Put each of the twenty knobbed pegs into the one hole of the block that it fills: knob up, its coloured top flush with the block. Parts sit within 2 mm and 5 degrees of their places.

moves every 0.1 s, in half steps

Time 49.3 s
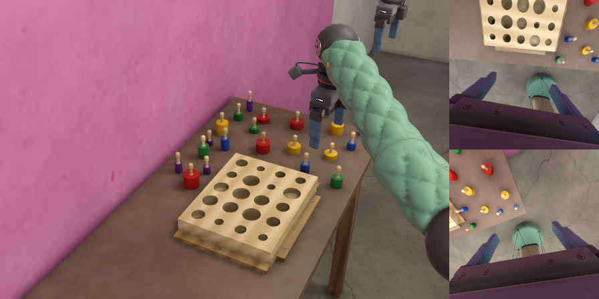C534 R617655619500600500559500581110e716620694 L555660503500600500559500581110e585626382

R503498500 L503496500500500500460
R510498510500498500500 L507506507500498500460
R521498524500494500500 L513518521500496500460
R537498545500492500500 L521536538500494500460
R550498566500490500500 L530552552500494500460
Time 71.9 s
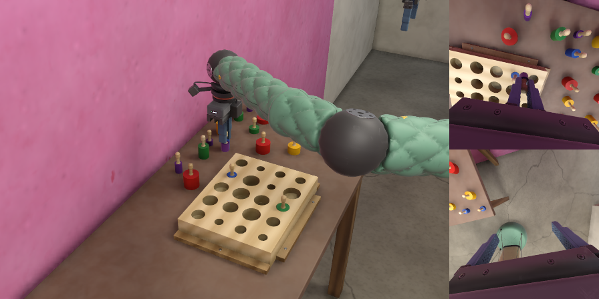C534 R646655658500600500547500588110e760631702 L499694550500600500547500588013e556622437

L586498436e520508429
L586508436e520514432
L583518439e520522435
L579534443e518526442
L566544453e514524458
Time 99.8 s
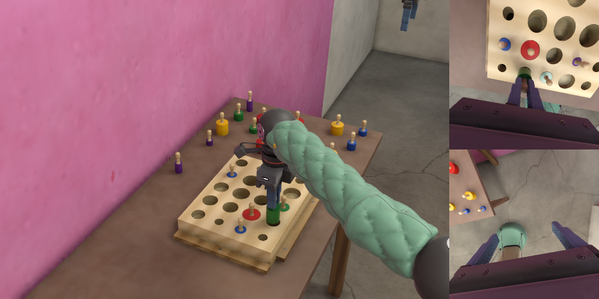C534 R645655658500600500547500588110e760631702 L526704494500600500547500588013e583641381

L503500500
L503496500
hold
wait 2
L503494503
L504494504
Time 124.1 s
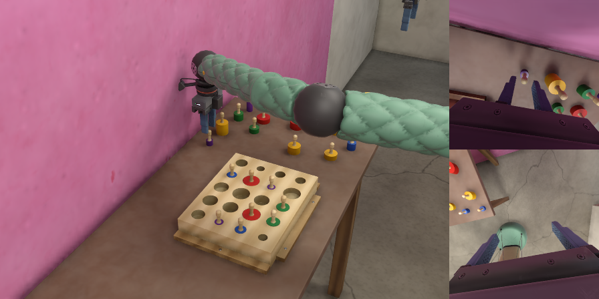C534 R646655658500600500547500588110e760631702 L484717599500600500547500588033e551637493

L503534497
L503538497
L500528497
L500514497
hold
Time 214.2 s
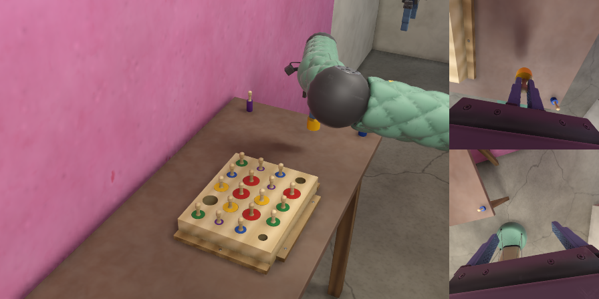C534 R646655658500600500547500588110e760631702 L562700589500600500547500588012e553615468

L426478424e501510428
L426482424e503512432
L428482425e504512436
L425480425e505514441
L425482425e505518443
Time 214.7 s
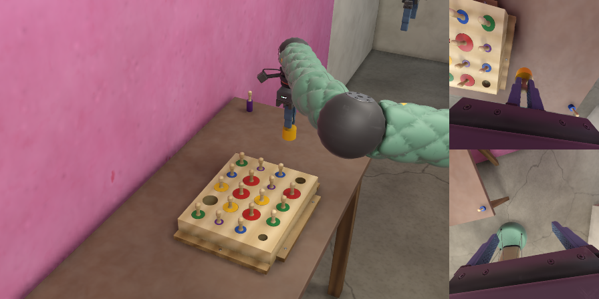C534 R646655658500600500547500588110e760631702 L541695569500600500547500588012e555617446

L428484425e507516448
L426484424e508514452
L428484425e508514455
L426482427e508514460
L426482427e508512463
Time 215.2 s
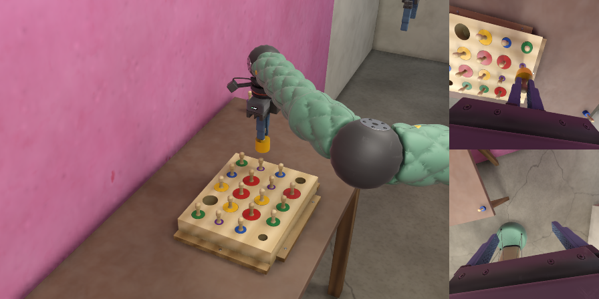C534 R645655658500600500547500588110e760631702 L520691548500600500547500588012e558621429

L428482425e508510469
L429482427e507512473
L429486427e506514477
L426490427e504514482
L428498428e503516486
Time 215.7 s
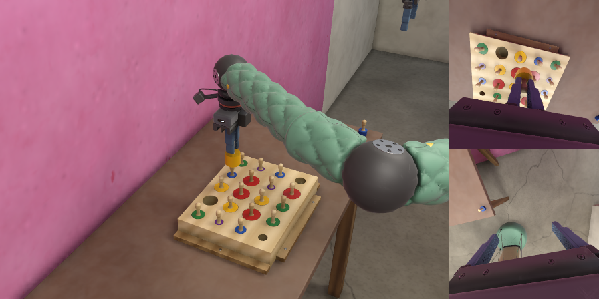C534 R645655658500600500547500588110e760631702 L499688528500600500547500588012e562624418

L428512428e500518492
L438536438e497520497
L453554451e493524504
L474560472e492526509
L493558490e490524513
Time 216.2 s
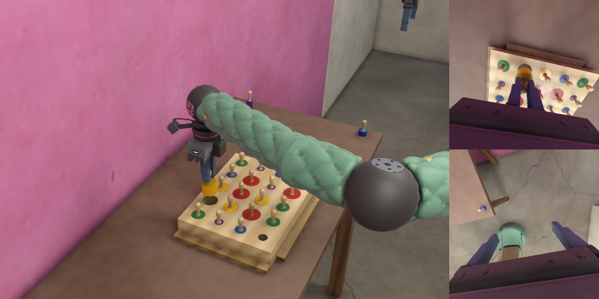C534 R645655658500600500547500588110e760631702 L486702515500600500547500588012e562630414

L501538501e489512520
L504524501
L504506501
hold
L503496500
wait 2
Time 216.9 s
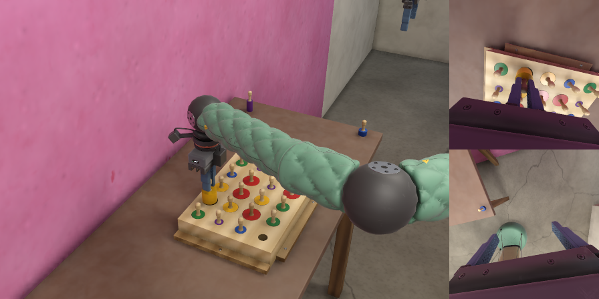C534 R645655658500600500547500588110e760631702 L486707515500600500547500588012e562632414

hold
L503494503
L504494504
hold
hold
L504500499
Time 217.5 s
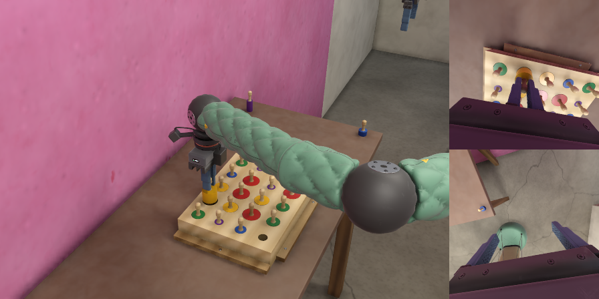C534 R645655658500600500547500588110e760631702 L486707515500600500547500588012e562632415

L504508499
L503518500
L504524501
L504528501
L503526500
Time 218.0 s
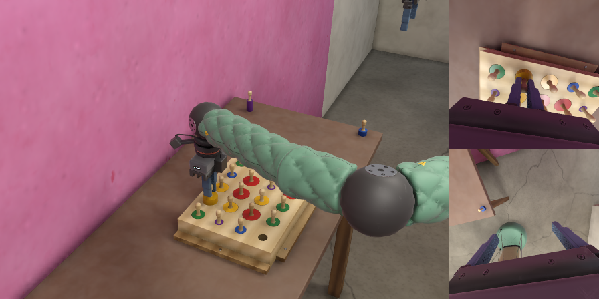C534 R645655658500600500547500588110e760631702 L487713515500600500547500588012e561634415

L503518500
L503508500
hold
hold
L503496500500500500521
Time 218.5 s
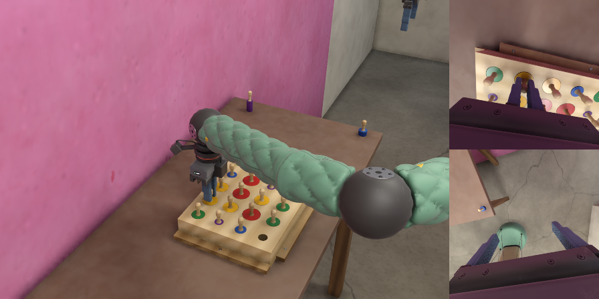C534 R645655658500600500547500588110e760631702 L487716515500600500547500588012e561635415

hold
hold
hold
L503492500
L503476500e496492513
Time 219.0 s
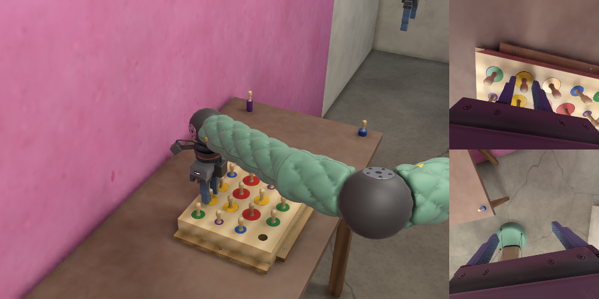C534 R645655658500600500547500588110e760631702 L487715515500600500547500588033e561635415

L501454501e496482516
L504428510e496476518
L509414523e494476523
L516430555e485474547
L522460586e473478575
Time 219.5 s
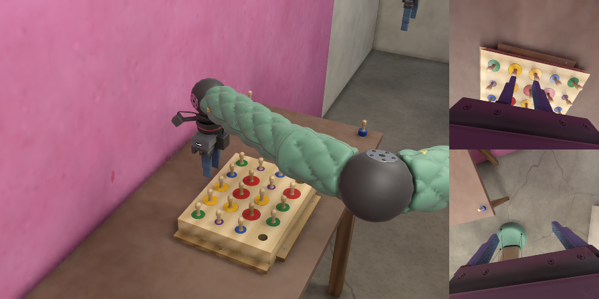C534 R646655658500600500547500588110e760631702 L489698524500600500547500588033e561629418

L524486600e471484586
L526498602e473490586
L524502600e473494592
L527502603e475496596
L527500603e478498599
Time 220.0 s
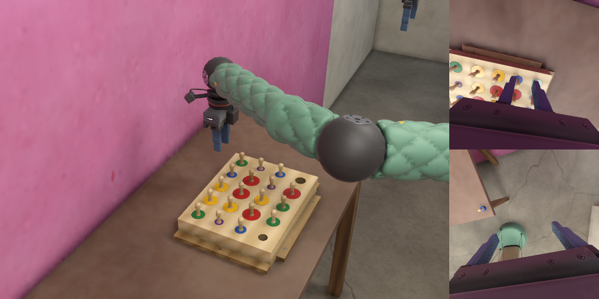C534 R645655658500600500547500588110e760630702 L495699552500600499547500588033e555625439

L527502603e482500598
L526504605e483504602
L524502603e488504603
L524502600e492506602
L526502602e495510605
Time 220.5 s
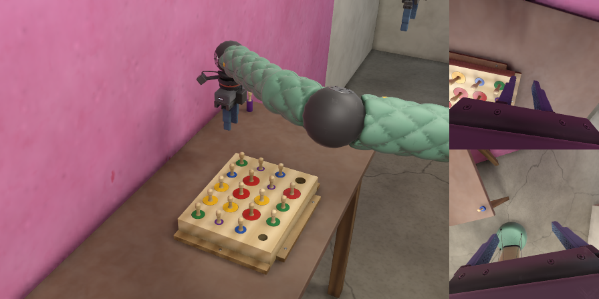C534 R645655658500600500547500588110e760631702 L502700581500600499547500588033e552623463

L526502602e498512607
L524502600501500501500e502512609
L524502600e506514610
L524504597e509520610
L524504600e513524615
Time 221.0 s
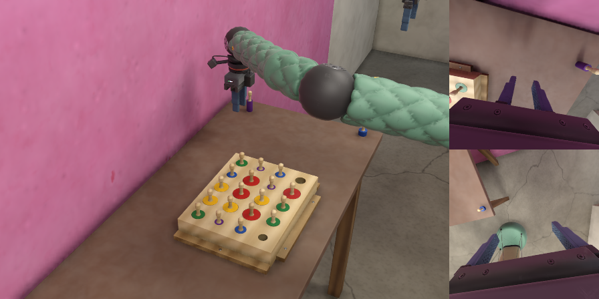C534 R646655658500600500547500588110e760631702 L508702610500600500547500588033e553624490

L524504600e517528616
L524506597e522534614
L524508600e530532620
L524510600e536536626
L524512597e541540623
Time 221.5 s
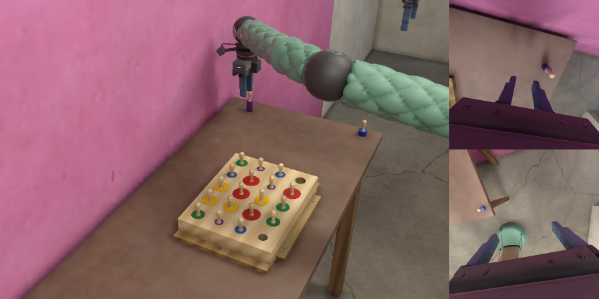C534 R646655658500600500547500588110e760630702 L515705639500600500547500588033e559629518

L522514583
L516516564
L510514541
L506512520
L503506506
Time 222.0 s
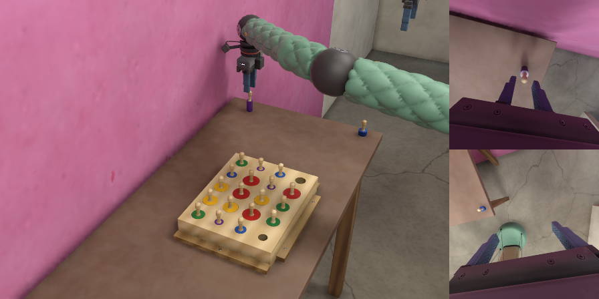C534 R646655658500600500547500588110e759630702 L518710652500600500547500588033e566635534

hold
hold
hold
hold
hold
L500498494
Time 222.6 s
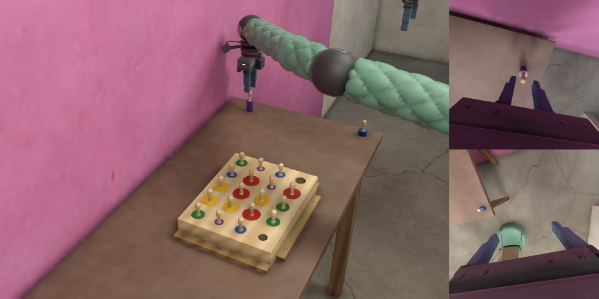C534 R646655658500600500547500588110e760630702 L518710653500600500547500588033e566636535

L499498493
hold
hold
L501500496
L501518496
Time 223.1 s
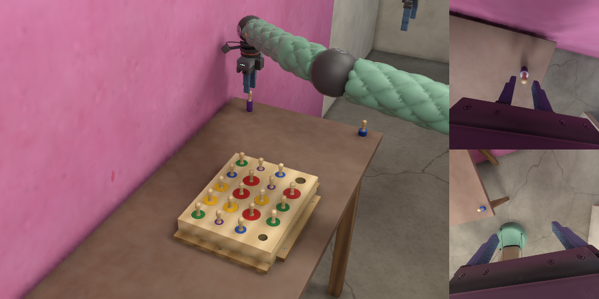C534 R646655658500600500547500588110e760630702 L518710652500600500547500588033e565636534

L500534497
L500536497e513534530
L501528496
L503512497
hold
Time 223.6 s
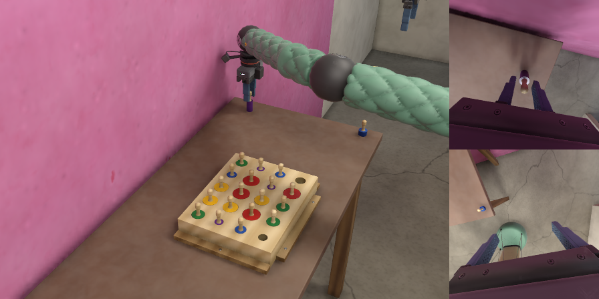C534 R646655658500600500547500588110e760630702 L518719652500600500547500588033e565639535

hold
L500496497500500500466
hold
hold
hold
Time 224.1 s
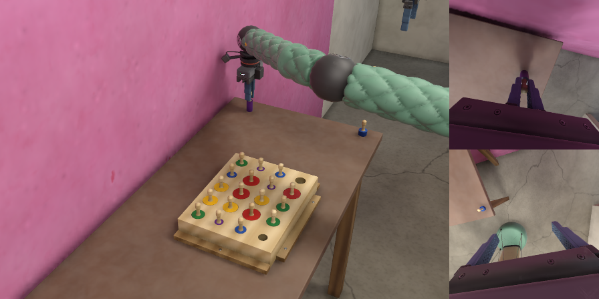C534 R646655658500600500547500588110e760630702 L518719652500600500547500588013e566640535

L501494496
L501480493
L501462487
L501444467
L501434445
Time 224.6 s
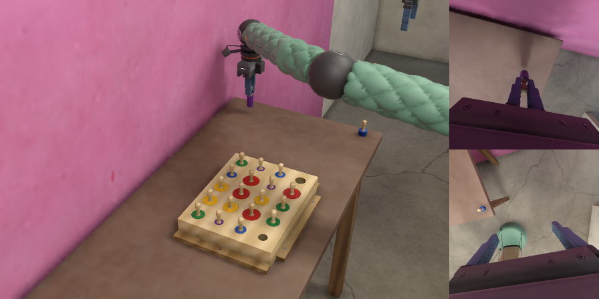C534 R646655658500600500547500588110e760630702 L518710647500600500547500588013e564635531

L500434421e476464436
L501448405e474466424
L500458398e476472417
L501466394
L501474394
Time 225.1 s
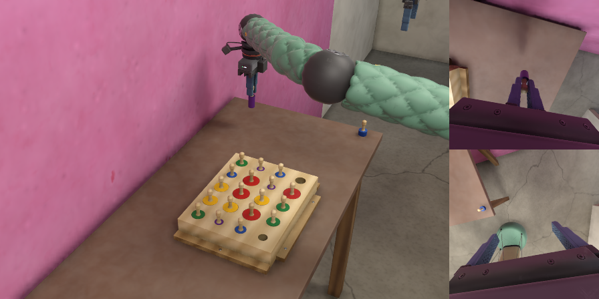C534 R646655658500600500547500588110e760630702 L518698621499600500547500588013e556623504

L501478391
L501482391e488490412
L501486388
L502486390
L501490388e497504410
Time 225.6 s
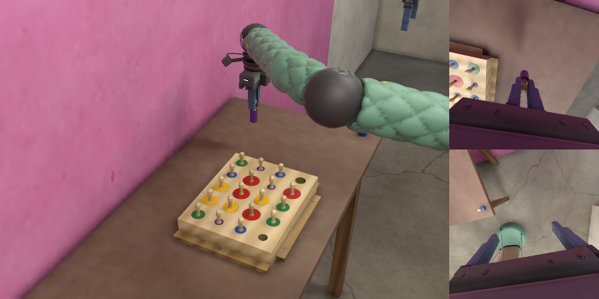C534 R646655658500600500547500588110e760631702 L518694592500600500547500588013e552619473

L501488388e501502411
L501488388e505504409
L502488390e508508412
L502488393e511508415
L501490391
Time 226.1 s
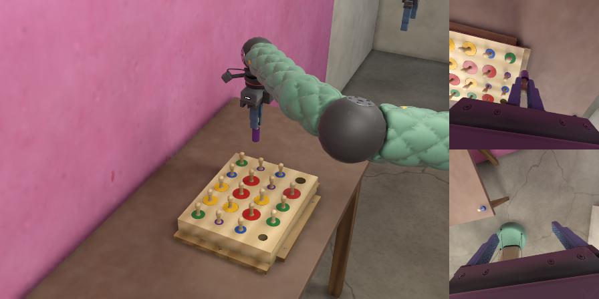C534 R646655658500600500547500588110e760631702 L518692562500600500547500588013e555618444

L501488391
L501490391
L502488393e525514418
L502488393e528514421
L504488394e529522422
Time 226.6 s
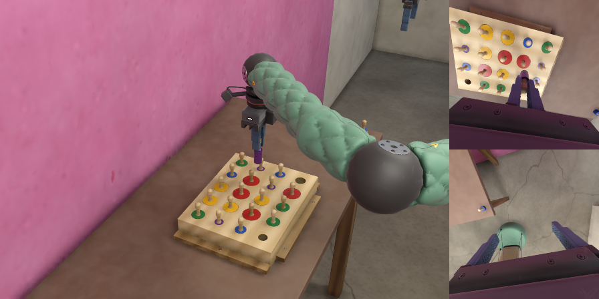C534 R645655658500600500547500588110e760631702 L519689532500600500547500588013e563623416

L502490395e532528422
L501488394e535528425
L501488391e539532423
L504492394e541534428
L504500394e542538432
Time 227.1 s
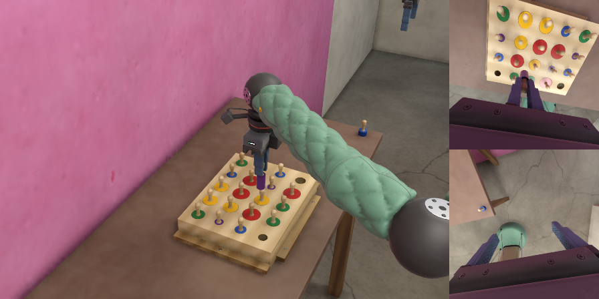C534 R645655658500600500547500588110e760631702 L519688503500600500547500588013e575632392

L504512394e544540436
L502530404
L503546418
L503554443
L504552470
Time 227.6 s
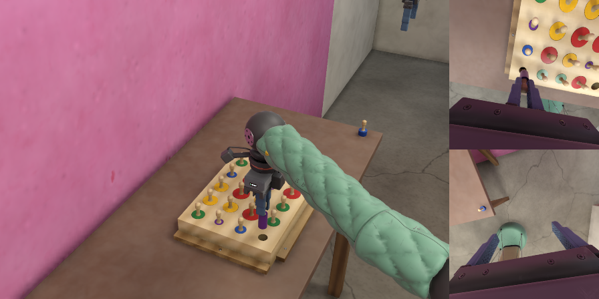C534 R645655658500600500547500588110e760631702 L519700481500600500547500588013e587644375

L504538490
L503524497
hold
L503500500
L503496500
hold
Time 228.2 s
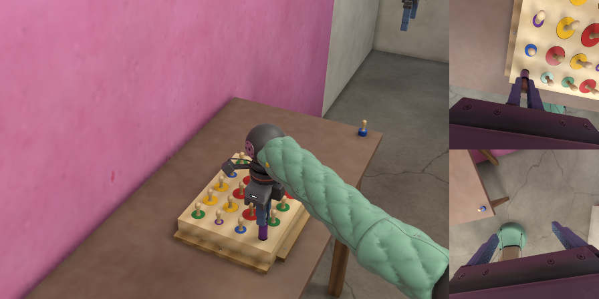C534 R645655658500600500547500588110e760631702 L519705480500600500547500588013e589646374

hold
hold
L503496503
L504496504
hold
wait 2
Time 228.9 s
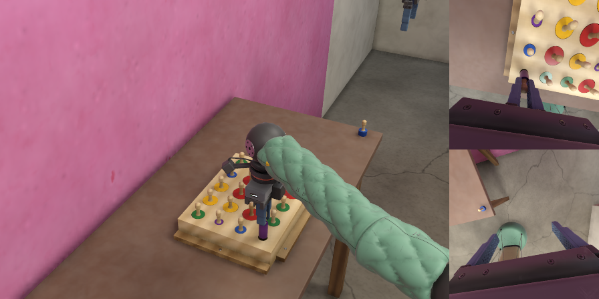C534 R645655658500600500547500588110e760631702 L519705480500600500547500588013e588646374

L503502500
L503508500
L503516500
L501522501
L501522501
